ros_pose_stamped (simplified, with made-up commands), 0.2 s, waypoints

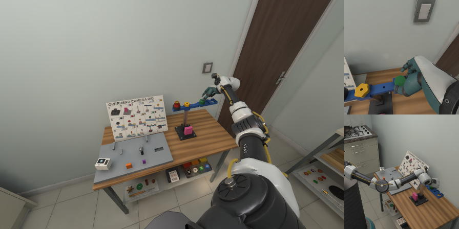R 478 -731 302, 44 36 -82, 62 -78 -1, 29, tips 15 16 124, 15 77 126, 6 44 74, -10 40 66, -22 39 59. Base. Head -41 36. Camera 72 -65 710, 59 -53 -61, -66 -75 2
pose: {position: {x: 0.4784, y: -0.7308, z: 0.3021}, orientation: {x: -0.901, y: -0.315, z: -0.279, w: 0.101}}
gripper: {position: 0.0287}
thumb: {thumb_x: 0.0151, thumb_y: 0.0164, thumb_z: 0.1244}
index: {index_x: 0.0149, index_y: 0.0766, index_z: 0.1256}
middle: {middle_x: 0.0062, middle_y: 0.0436, middle_z: 0.0739}
ring: {ring_x: -0.0098, ring_y: 0.0402, ring_z: 0.0656}
little: {little_x: -0.0215, little_y: 0.0387, little_z: 0.0594}
base: {forward: 0.0000, left: 0.0000, turn_left: 0.000}
head: {pan: -0.717, tilt: 0.629}

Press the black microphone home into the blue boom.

pose: {position: {x: 0.4863, y: -0.7148, z: 0.3164}, orientation: {x: -0.896, y: -0.338, z: -0.272, w: 0.092}}
gripper: {position: 0.0138}
thumb: {thumb_x: 0.0156, thumb_y: 0.0299, thumb_z: 0.1219}
index: {index_x: 0.0164, index_y: 0.0621, index_z: 0.1226}
middle: {middle_x: 0.0062, middle_y: 0.0436, middle_z: 0.0729}
ring: {ring_x: -0.0098, ring_y: 0.0402, ring_z: 0.0649}
little: {little_x: -0.0209, little_y: 0.0388, little_z: 0.0586}
base: {forward: 0.0001, left: -0.0001, turn_left: 0.000}
head: {pan: -0.715, tilt: 0.629}
